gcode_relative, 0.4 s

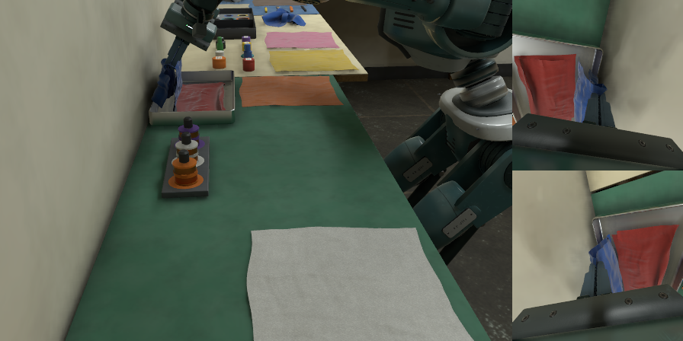R 623 -237 133, 50 18 -85, -86 -1 -51, 2. L 625 -35 132, 50 -17 -85, 86 0 50, 1. Base. Camera 478 1162 449, -3 -89 -45, -100 4 -1

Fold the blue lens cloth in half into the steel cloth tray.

T1 G91 G1 X-28.6 Y-0.9 Z-19.2 A0.1 B-0.9 C0.1 S0.0
T2 G91 G1 X-28.6 Y-0.1 Z-17.8 A-0.1 B-0.9 C-0.1 S0.0
